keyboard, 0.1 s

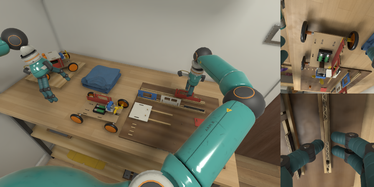R 278 554 568, 1 100 5, 29 -6 96, 10, tips 0 -13 144, 12 14 145, -12 14 145. L -345 457 484, 34 94 -3, 11 -1 99, 120, tips 0 69 145, 12 -68 146, -12 -68 146. Base. Camera 621, 2 71 71, 100 -3 0

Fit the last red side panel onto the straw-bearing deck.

R> f5 x10 thumb 0 -4 2 index 0 3 1 middle 0 3 1 L> x1
